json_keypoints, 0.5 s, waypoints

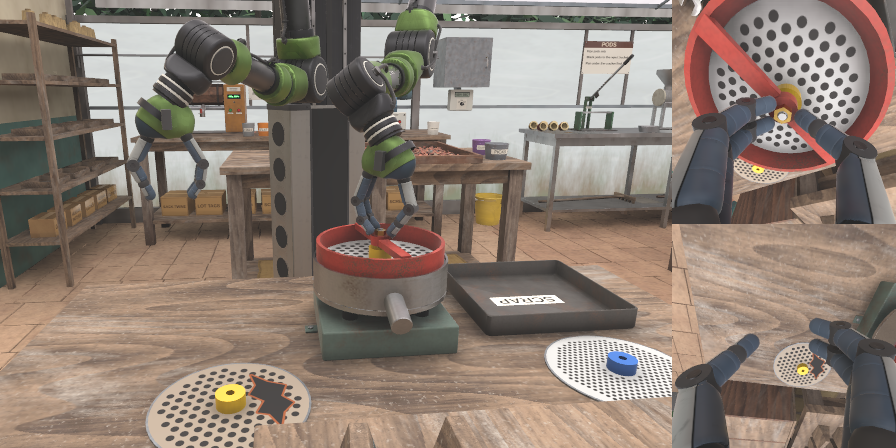R 196 -513 1032, 0 0 -100, 27 96 0, 50, tips 0 -34 146, 12 33 147, -12 33 147. L 405 -228 969, -8 -3 -100, 91 40 -8, 18, tips 0 19 145, 12 -16 146, -12 -16 147. Base. Camera 1016 -774 1189, -78 57 -26, 59 81 0
{"right": {"points": [195.8, -512.8, 1152.2, 186.4, -546.9, 1032.3, 205.2, -479.8, 1032.1], "thumb": [0.0, -33.9, 145.7], "index": [11.5, 33.1, 146.9], "middle": [-11.5, 32.7, 146.9]}, "left": {"points": [414.1, -223.8, 1088.4, 422.5, -220.1, 967.2, 387.5, -235.5, 970.4], "thumb": [0.0, 19.2, 145.1], "index": [11.5, -16.1, 145.7], "middle": [-11.5, -16.4, 146.6]}, "base": [0.0, 0.0, 0.000]}

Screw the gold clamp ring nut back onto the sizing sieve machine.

{"right": {"points": [195.7, -512.7, 1152.4, 186.4, -546.3, 1032.4, 204.8, -479.0, 1032.4], "thumb": [0.0, -33.8, 145.9], "index": [11.5, 33.2, 146.8], "middle": [-11.5, 32.8, 146.8]}, "left": {"points": [402.5, -217.7, 1089.1, 401.3, -206.0, 967.9, 406.5, -247.4, 971.0], "thumb": [0.0, 18.9, 145.0], "index": [11.5, -18.7, 146.1], "middle": [-11.5, -18.0, 146.6]}, "base": [0.2, 0.0, 0.000]}
